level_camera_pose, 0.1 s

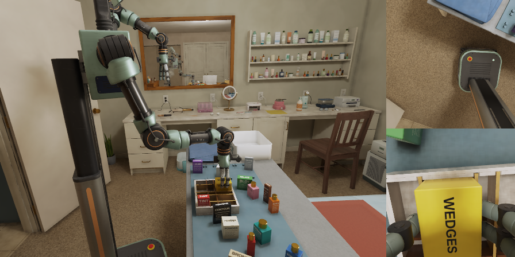R 128 549 877, 0 100 0, 2 0 -100, 52, tips 0 -35 145, 12 34 146, -12 34 146. L -185 91 1369, 0 100 0, 37 0 -93, 126, tips 0 75 145, 12 -74 147, -12 -74 147. Base. Camera 633, -1 30 95, 100 3 0
R532637469500600500502500400052t500500500i500500500m500500500 L454523592500600500537500407126t500500500i500500500m500500500 B500500500

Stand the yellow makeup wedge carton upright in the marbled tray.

R532640469500600500502500400037t500505500i500497500m500496499
